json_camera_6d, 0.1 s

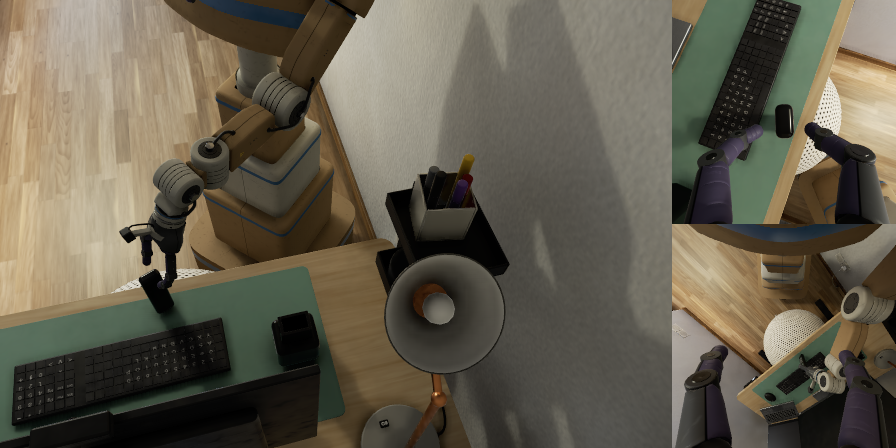R -313 -422 908, -4 56 83, 87 44 -25, 126, tips 0 -74 146, 0 74 147. L -368 95 1064, -38 71 59, -60 -67 43, 48, tips 0 32 146, 0 -32 147. Camera 1106, 4 -56 -83
{"right": {"position": [-0.313, -0.422, 0.908], "rotation": [0.499, -0.705, 0.503, 0.865, 0.436, -0.248], "gripper": 0.126, "thumb": [0.000, -0.074, 0.146], "index": [0.000, 0.074, 0.147]}, "left": {"position": [-0.368, 0.095, 1.064], "rotation": [-0.698, 0.191, -0.690, -0.604, -0.674, 0.425], "gripper": 0.048, "thumb": [0.000, 0.032, 0.146], "index": [0.000, -0.032, 0.147]}}

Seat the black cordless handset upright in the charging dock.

{"right": {"position": [-0.313, -0.422, 0.908], "rotation": [0.499, -0.705, 0.503, 0.865, 0.435, -0.249], "gripper": 0.126, "thumb": [0.000, -0.074, 0.146], "index": [0.000, 0.074, 0.147]}, "left": {"position": [-0.376, 0.113, 1.077], "rotation": [-0.697, 0.188, -0.692, -0.605, -0.673, 0.426], "gripper": 0.038, "thumb": [0.000, 0.026, 0.146], "index": [0.000, -0.027, 0.147]}}
